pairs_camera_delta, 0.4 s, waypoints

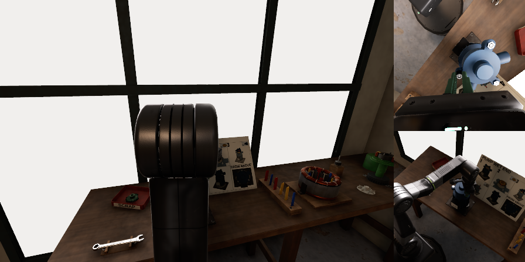R 37 177 654, 0 95 31, -87 -15 46, 12. Base. Camera 1350, 0 -95 -30

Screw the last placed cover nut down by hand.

position x=+0 y=+1 z=+0 rotation rx=-0.1 ry=+34.8 rz=+11.1 grip=-12
